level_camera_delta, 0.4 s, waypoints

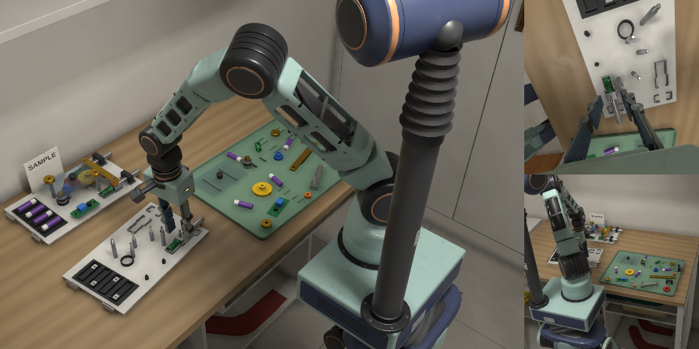R -195 1012 1012, 4 100 6, -83 0 56, 42. Base. Camera 1068, 0 64 77, 100 0 0

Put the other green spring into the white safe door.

R518447537500509499500 B500500500
